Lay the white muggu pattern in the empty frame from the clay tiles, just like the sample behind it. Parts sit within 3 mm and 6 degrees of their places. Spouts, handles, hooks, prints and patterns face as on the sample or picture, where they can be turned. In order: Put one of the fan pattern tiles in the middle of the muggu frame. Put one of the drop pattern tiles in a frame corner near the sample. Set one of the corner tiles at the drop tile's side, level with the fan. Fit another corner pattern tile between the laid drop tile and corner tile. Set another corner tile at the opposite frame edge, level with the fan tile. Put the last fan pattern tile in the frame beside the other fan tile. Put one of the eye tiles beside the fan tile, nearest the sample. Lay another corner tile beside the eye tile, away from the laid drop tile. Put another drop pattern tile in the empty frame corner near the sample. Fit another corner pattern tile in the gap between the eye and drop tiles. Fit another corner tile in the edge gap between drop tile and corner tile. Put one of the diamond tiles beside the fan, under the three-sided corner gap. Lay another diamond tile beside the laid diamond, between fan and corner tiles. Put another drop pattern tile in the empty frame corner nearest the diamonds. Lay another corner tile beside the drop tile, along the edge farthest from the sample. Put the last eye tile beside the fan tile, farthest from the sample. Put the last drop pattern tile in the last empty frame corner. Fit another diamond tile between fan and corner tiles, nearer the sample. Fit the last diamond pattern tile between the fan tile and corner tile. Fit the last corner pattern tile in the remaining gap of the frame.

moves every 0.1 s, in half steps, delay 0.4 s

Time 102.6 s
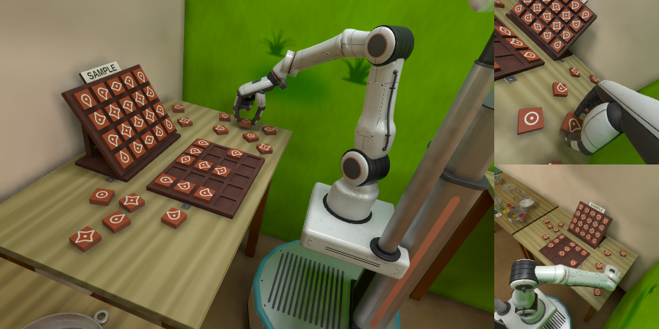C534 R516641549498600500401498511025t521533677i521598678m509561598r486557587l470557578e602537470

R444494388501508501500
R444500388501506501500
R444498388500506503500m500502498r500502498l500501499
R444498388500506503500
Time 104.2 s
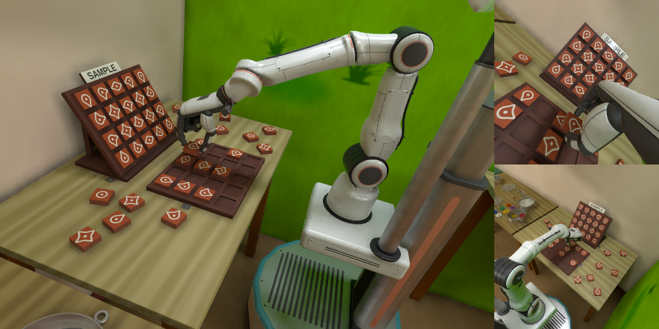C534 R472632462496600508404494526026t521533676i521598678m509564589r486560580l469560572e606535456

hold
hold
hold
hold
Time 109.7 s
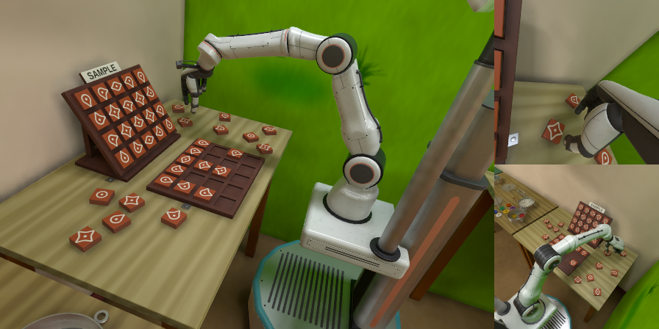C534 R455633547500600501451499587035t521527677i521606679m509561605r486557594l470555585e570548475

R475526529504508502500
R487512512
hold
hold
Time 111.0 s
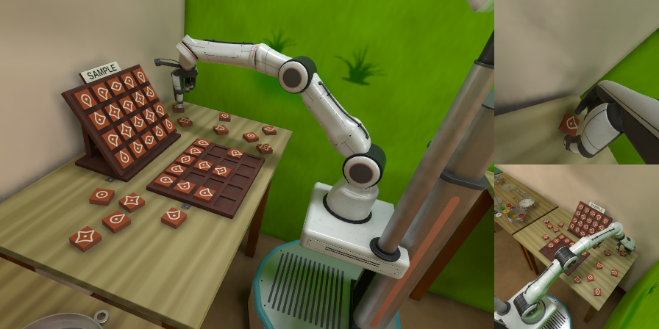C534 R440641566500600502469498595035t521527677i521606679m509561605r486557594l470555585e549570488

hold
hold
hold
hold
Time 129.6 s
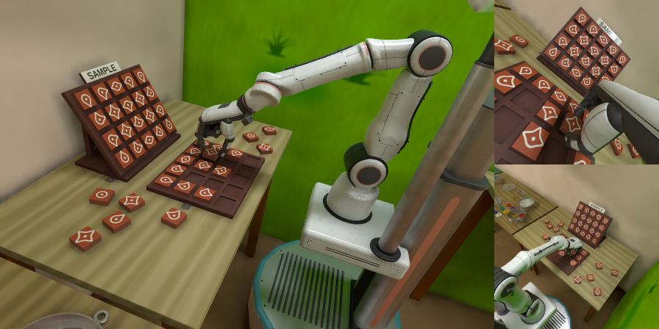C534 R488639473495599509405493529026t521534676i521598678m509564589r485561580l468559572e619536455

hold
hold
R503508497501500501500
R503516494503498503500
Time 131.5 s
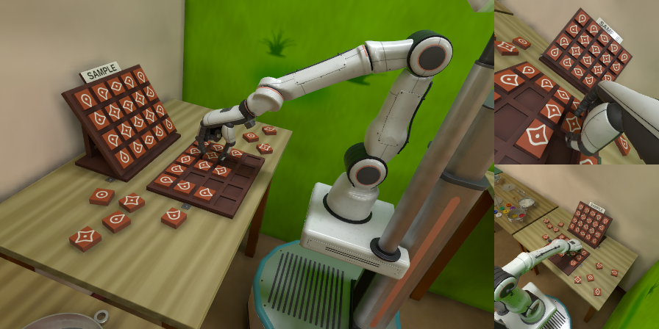C534 R489643473491600504404491528026t521534676i522598678m509564589r485561580l468559572e619536455

R512452508501496499500t500496500i500505500m500498507r500500504l500499502
R530462518500488497500i500505500m500497510r500499506l501497507
R551478532493486498500m500497511r500498505l501498505
R566490540482492501500m499500509r500497508l501498508
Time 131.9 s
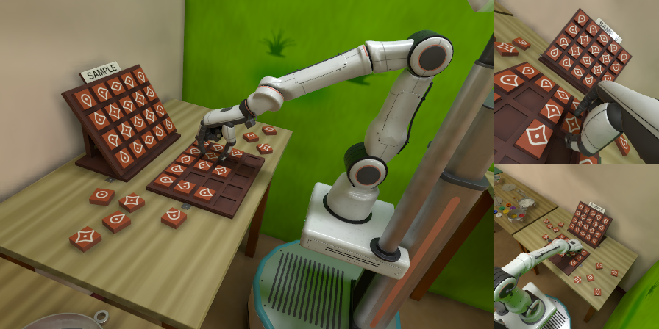C534 R489641473491600504404490528029t521531676i522600678m509564589r485561580l468559572e620536454

R574492543476494500500t501499501r500499505l501499506
R579496547483482499500m500501504r500501504l501499506
R581500553497466497500r500500503l501500502
R588504561510452496500m500500501l501500501
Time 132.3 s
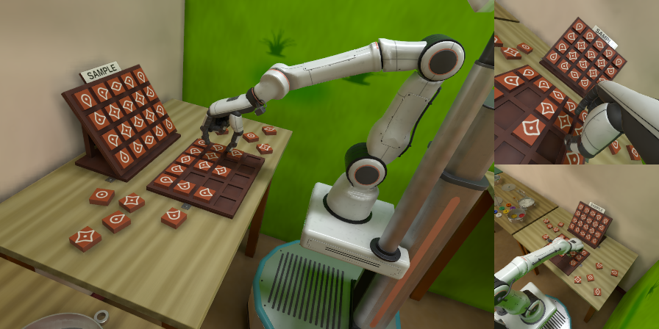C534 R495634477492600502403492522034t520528676i522606678m509561599r485560585l469557577e628537452

R592504565520440495500
R589504565517442495500r500499501
R584516559507454493500r500499501
R571534549500468492500r500499501
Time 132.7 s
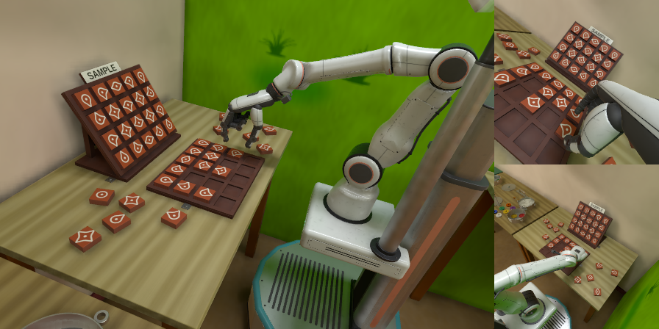C534 R511633486492599491401493510036t521527677i522606678m509562605r486559591l469556584e633539442

R554540535500478492500
R533530521499488493500
R517518509500494494500
hold
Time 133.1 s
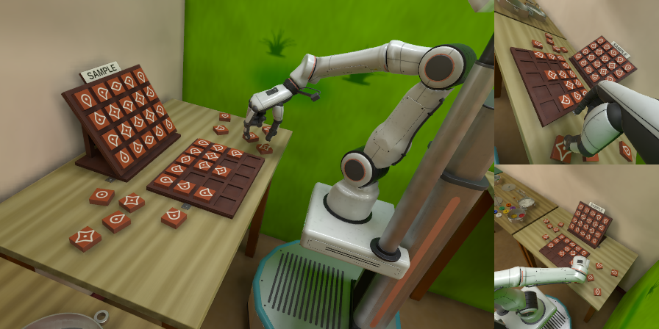C534 R529634499494600499404494471036t521527677i522606678m509562605r486558593l470555584e625538439

hold
hold
R501500501
hold
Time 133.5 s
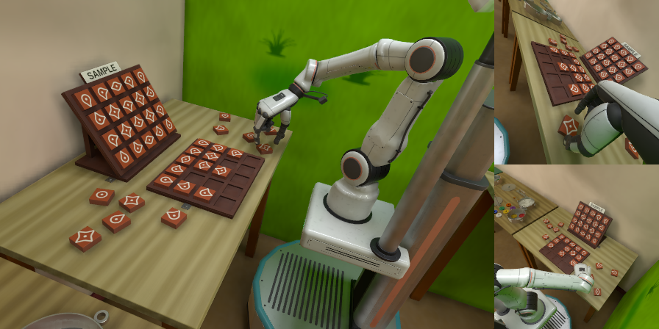C534 R537640505496600499408496461036t521527677i522606678m509562605r486557594l470555584e619536443

hold
hold
R497504500499498499500
R491516502499496499500
R490524504500496500500
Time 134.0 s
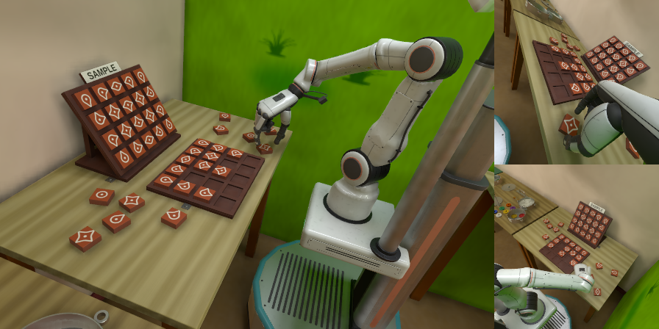C534 R538640505497600499408497461036t521527677i522606678m509562605r486557594l470555584e619536443

R496526501
R500518500
R500508500
R500500500500500500500
hold
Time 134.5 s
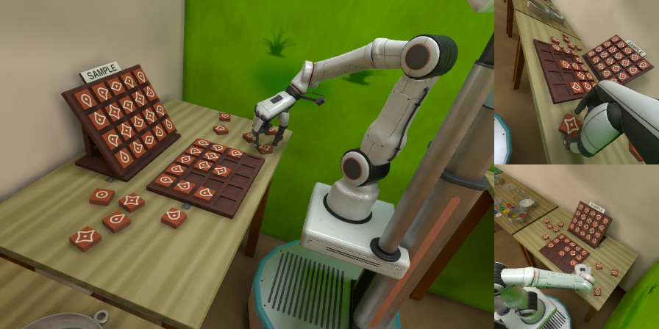C534 R536643505498600499409498459036t521527677i522606678m509562605r486557594l470556584e617536447

hold
hold
Rt500507500i500494500
R500500500500502500500t500513500i500488500
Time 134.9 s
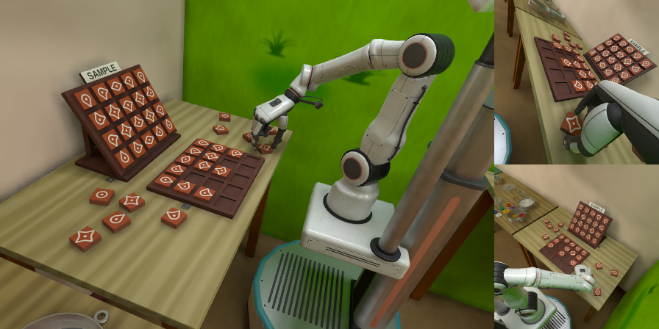C534 R536646505498600499409498458036t521527677i522606678m509562605r486557594l470556584e616536448

R500500500500504500500t500513500i500487500
Rt500500499
R501500499500502500500t500505498i500494498r500500499
R503500500500502500500t501510497i501491497m500500496r500500496l500501497
R501500501500502500500t501517497i501489497l501501496
R500496500500504500500t501515497m500500495r500500496
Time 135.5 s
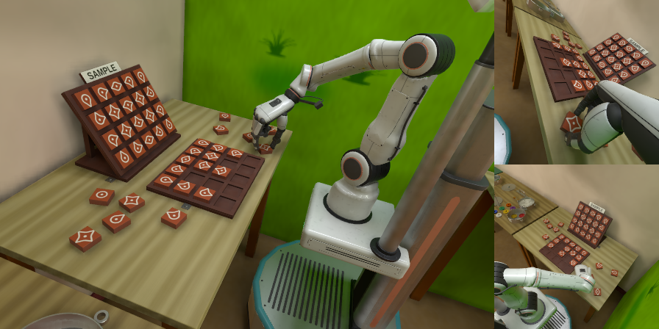C534 R536646505498600499408498460025t521534678i521600679m509562605r486557594l470556584e617536448

R500474500m500500495r500500496l501501496
R497450497i502487497r500501496
R484444482501504501500m500500496r500501496l500501497
R465450467501512501500m500500496r500501496l500501497
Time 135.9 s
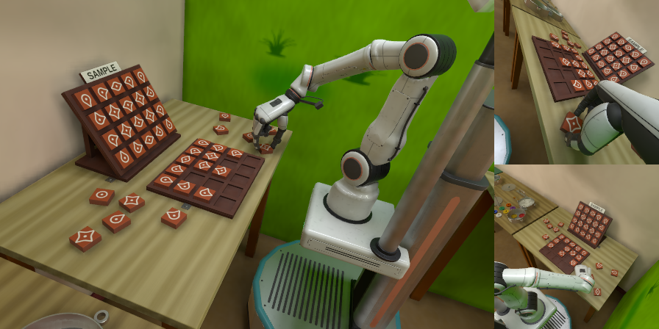C534 R536646505498600499408498461025t521534677i521599678m509562602r486557590l470556582e617536447

R445462455501524501500
R432474449503534503500m500500496r500501496l500501497
R433486447503536506500m500501496l500501497
R440494452503532506500
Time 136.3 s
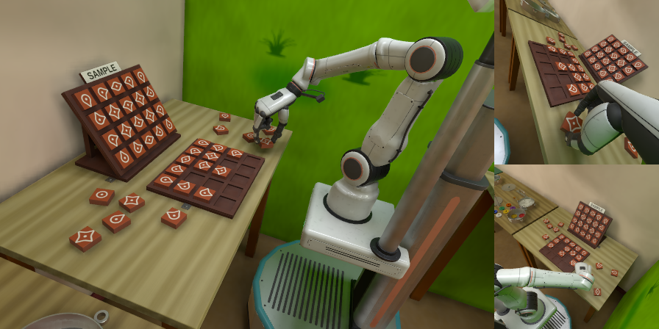C534 R535638504497600499407497464025t521534677i522599678m509562597r486558586l470557578e620537443

R445498458503530506500m500502498r499502498
R454498458503526506500
R466498460503522506500
R472500463503520506500
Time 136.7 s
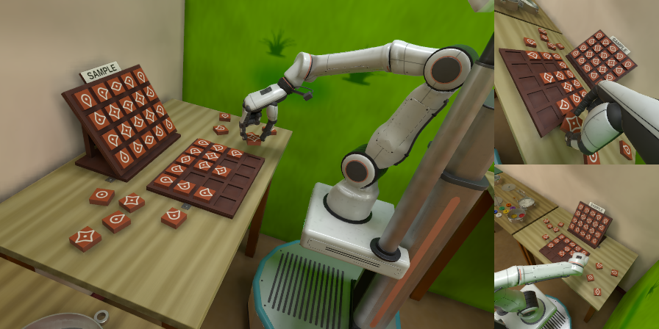C534 R521632493497600501401497485025t521534677i522599678m509562592r486559581l469559574e631539439

R472500463501520504500
R475506463503520503500
R481516461503518503500
R488524460501516501500
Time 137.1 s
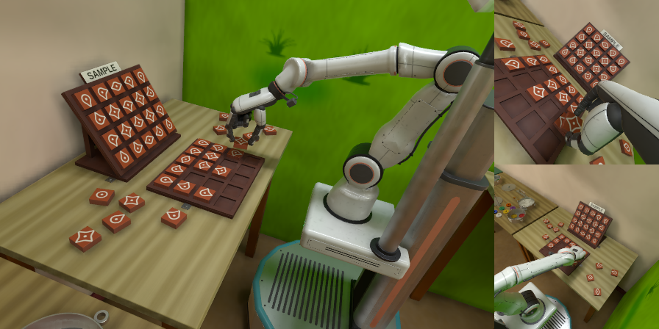C534 R512632484496600504400496504026t521534677i522599678m509564590r486560580l469559573e637540443

R489526461501516501500
R491524470500514503500
R495518477500510503500
R499508487
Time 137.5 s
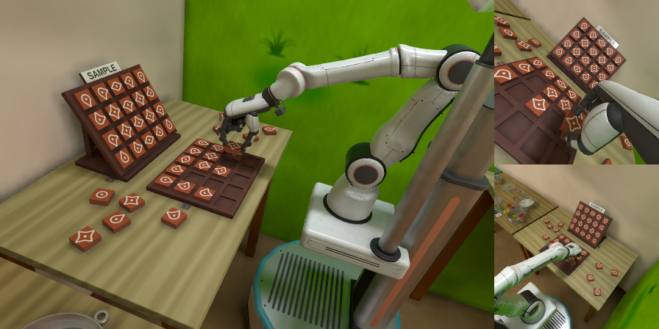C534 R506634476495600507402494519026t521534677i522599678m509564590r485560580l469559573e639540449

hold
hold
hold
R500500500500502500500
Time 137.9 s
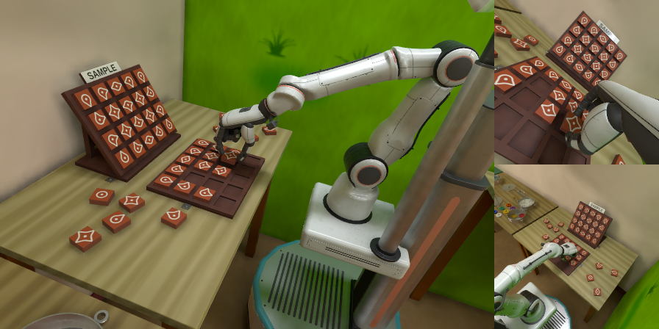C534 R504639469495600508404493528026t521534677i522599678m509564590r485560580l469559573e637539454

hold
hold
hold
hold
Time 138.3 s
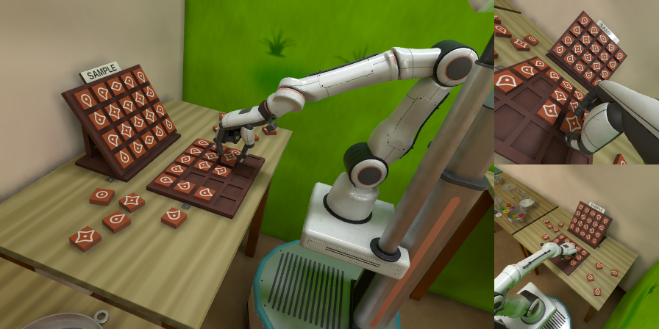C534 R504639469494600508404492529026t521534677i522599678m509564590r485560580l469559573e637539454

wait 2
R500506500500498500500
R497514497
R499514496
R503508497497500500500
R506504500493498501500
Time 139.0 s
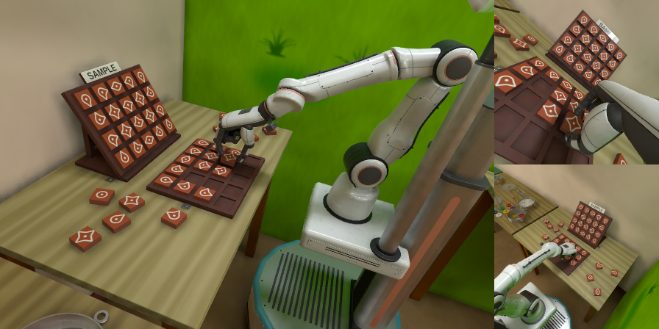C534 R504639469494600508405492529026t521534677i522599678m509564590r485560580l469559573e637539454

R501504504487498504500
R501502504
hold
hold
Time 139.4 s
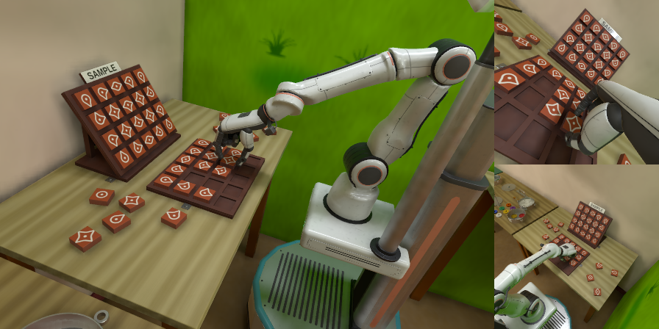C534 R504642468494600507404493528026t521535677i522599678m509564590r485560580l469559573e636539454

R501500501
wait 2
Rt501509498i501490498r500501499
R500500500499500501500t500503500i500497500
Rt500499500i500501500r500499500
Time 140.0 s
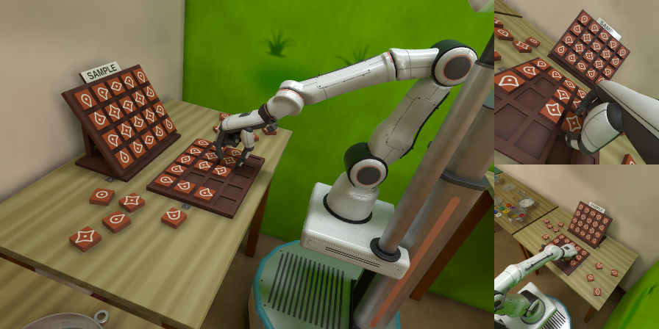C534 R504643468493600502404493528026t521535676i522599678m509564590r485560580l469559573e636539453

R501498501t500499500i500501500r500499500
R501494501t500498500i500502500
R501474501t500498500i500502500
R500454506501500499500t500494500i500505500m500499503r500499502l500499502
R497454524501498499500m500499508r500499506l501498505
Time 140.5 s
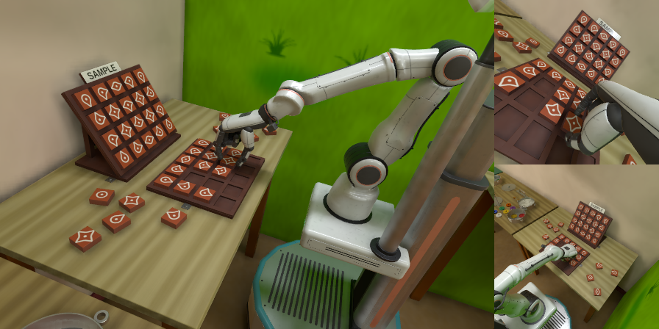C534 R504643468493600501404493528028t521534677i521601678m509564590r486560580l469559573e636539453

R495468548500494497500m500499508r500499505l502496506
R494486576499490499500m500500509r500499509l501498507
R491496594499488499500m500499508
R491500603500488500500r500499506l500500505
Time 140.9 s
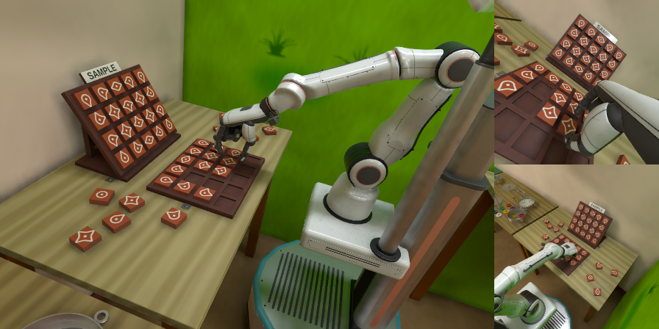C534 R504636469493600502404493528033t521530677i522605678m509563591r486559581l469559574e638539452

R489498607501488499500m500499504r500500503
R491498603503488500500m500500502r500500502
R490500604503488500500l501500501
R491500603501488499500r500500501
